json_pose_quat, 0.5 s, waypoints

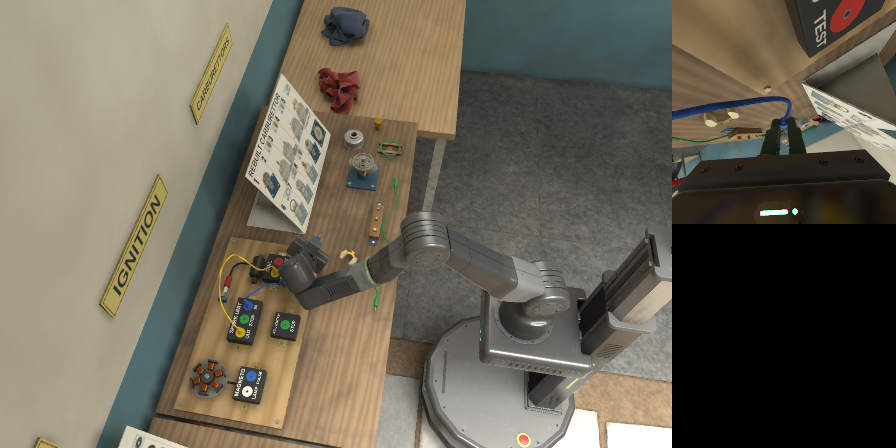R 686 -99 81, -4 -80 -60, 88 -32 36, 10. Base. Camera 454 674 1420, 12 -53 -84, -98 -18 -3
{"arm": {"position": [0.686, -0.099, 0.081], "rotation": [0.374, 0.774, 0.450, -0.242], "gripper": 0.010}, "base": [0.000, 0.000, 0.000]}

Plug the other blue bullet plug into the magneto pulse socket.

{"arm": {"position": [0.709, 0.017, 0.119], "rotation": [0.434, 0.820, 0.371, 0.036], "gripper": 0.000}}
